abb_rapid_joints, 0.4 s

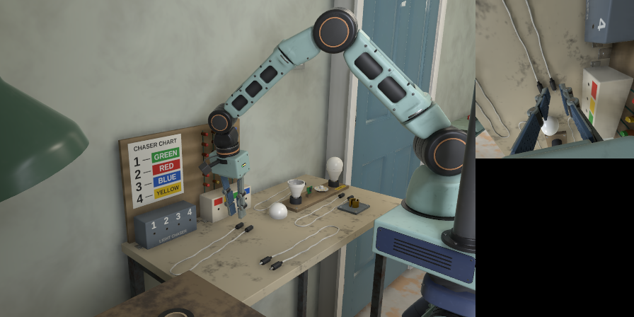R joints -38 39 -13 95 -3 50 111, 501 200 62, 3 -19 -98, 99 16 0, 24. Torso joints 336. Base. Camera -283 953 523, 69 -67 -27, -70 -72 -1
MoveAbsJ [-37.9,38.9,-12.6,95.3,-3.4,50.1,110.8], vmax, fine, tool0;
g_MoveTo 24.4;
Set_torso [336.4];
Set_base [0.0,0.0,0.0];

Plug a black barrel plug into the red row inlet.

MoveAbsJ [-38.0,42.0,-12.6,97.1,-3.5,44.8,111.2], vmax, fine, tool0;
